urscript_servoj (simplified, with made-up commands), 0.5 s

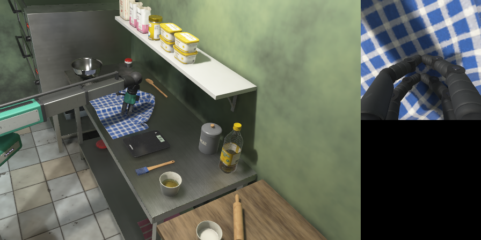R joints -59 200 205 9 -101 -53, 452 734 22, -23 -9 -97, -39 92 0, 0, tips 18 -4 148, 18 8 148, -18 5 148, -18 -7 148. Torso joints 831. Camera 1059 -688 1039, -15 81 -56, 97 24 9
servoj([-1.0265, 0.200, 0.205, 0.1507, -1.7686, -0.9316])
rq_move(255)
set_thumb([0.018, -0.004, 0.148])
set_index([0.018, 0.008, 0.148])
set_middle([-0.018, 0.005, 0.148])
set_ring([-0.018, -0.007, 0.148])
set_torso([0.831])

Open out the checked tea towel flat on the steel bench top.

set_thumb([0.018, 0.003, 0.146])
set_index([0.018, 0.000, 0.145])
set_middle([-0.018, -0.003, 0.145])
set_ring([-0.018, 0.000, 0.146])
set_torso([0.847])
